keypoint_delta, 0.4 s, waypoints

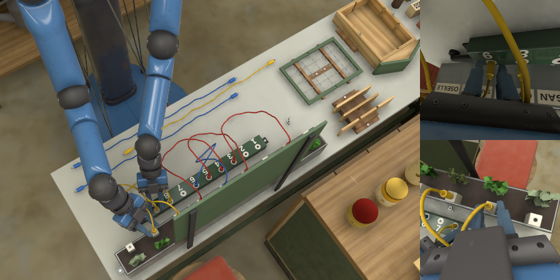R -99 1472 300, 55 76 -34, -52 0 -86, 26. L -91 1566 393, 10 77 -63, 99 0 16, 26. Base. Camera 1620, 5 93 37, 100 -6 0

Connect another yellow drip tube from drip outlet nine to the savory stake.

R454456535495504500499500498 L483434550499502502507505506 B500500500
